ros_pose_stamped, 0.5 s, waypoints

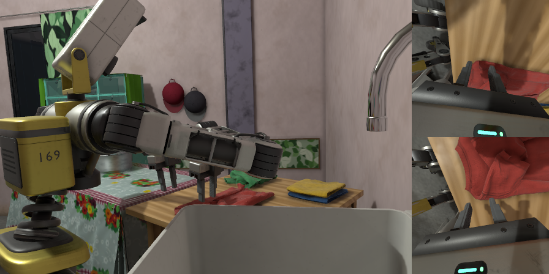R 394 -92 87, 5 11 -99, 100 2 5, 40. L 391 100 87, 4 -12 -99, 100 -2 5, 37. Base. Camera -324 -832 400, 69 71 -12, 71 -70 -5
right_pose: {position: {x: 0.3937, y: -0.0918, z: 0.0871}, orientation: {x: -0.696, y: -0.715, z: -0.058, w: 0.021}}
right_gripper: {position: 0.0401}
left_pose: {position: {x: 0.3910, y: 0.1000, z: 0.0869}, orientation: {x: 0.714, y: 0.697, z: -0.027, w: 0.058}}
left_gripper: {position: 0.0372}
base: {forward: 0.0000, left: 0.0000, turn_left: 0.000}

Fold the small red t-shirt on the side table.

right_pose: {position: {x: 0.3895, y: -0.0914, z: 0.0773}, orientation: {x: -0.717, y: -0.695, z: -0.058, w: 0.023}}
left_pose: {position: {x: 0.3894, y: 0.0580, z: 0.0772}, orientation: {x: 0.719, y: 0.693, z: -0.018, w: 0.052}}
left_gripper: {position: 0.0402}
